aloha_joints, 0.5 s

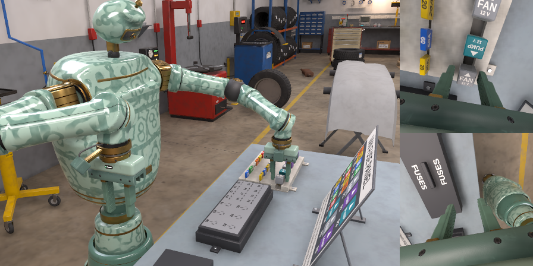R joints 111 84 -97 124 -124 117 -92, 355 -383 222, -1 0 -100, -100 -7 1, 40. L joints 79 40 -88 79 107 -94 -21, 541 262 44, 1 1 -100, 100 1 1, 41. Torso joints 359. Base. Camera 819 -911 618, -43 84 -32, 90 45 -3
[1.378, 0.695, -1.535, 1.373, 1.860, -1.642, -0.369, 0.37, 1.930, 1.458, -1.695, 2.166, -2.156, 2.049, -1.613, 0.36, 0.359, 0.000, 0.000, 0.000]

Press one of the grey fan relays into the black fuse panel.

[1.373, 0.692, -1.535, 1.367, 1.855, -1.637, -0.373, 0.01, 1.930, 1.458, -1.695, 2.166, -2.156, 2.049, -1.613, 0.36, 0.359, 0.000, 0.000, 0.000]
